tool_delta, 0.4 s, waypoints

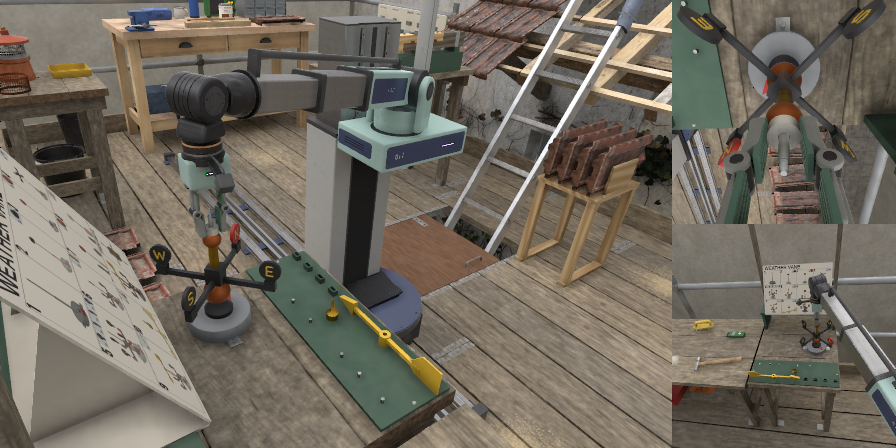R -202 436 719, 1 100 -1, -82 0 -57, 25. Base. Camera 1424, 3 51 86, 100 -5 0

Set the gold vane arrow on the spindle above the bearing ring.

R507500497500500500513
